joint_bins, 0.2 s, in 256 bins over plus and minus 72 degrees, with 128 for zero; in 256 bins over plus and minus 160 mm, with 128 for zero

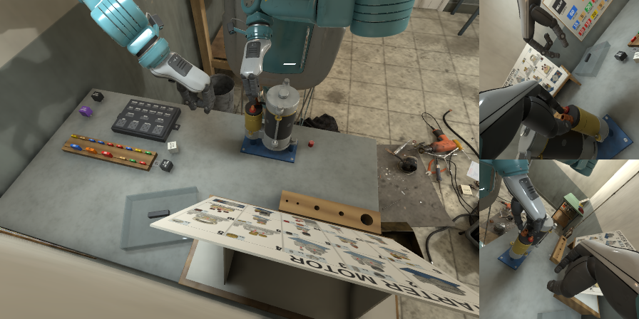R joints 111 44 -95 95 121 -62 -37, 495 -124 262, 0 0 -100, 11 99 0, 10, tips 15 29 124, 16 64 125, 6 44 74. L joints 112 -3 -100 123 63 -109 121, 374 -18 206, 16 19 -97, -99 -1 -17, 9, tips 15 -29 125, 15 -64 125, 6 -44 74. Torso joints 289. Base. Camera 847 83 668, -49 -16 -85, -26 97 -4

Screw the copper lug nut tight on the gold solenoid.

128 128 128 127 128 128 128 27 128 128 128 128 128 128 128 128 128 128 128 128 128 128 128 128 25 128 128 128 128 128 128 128 128 128 128 128 128 128
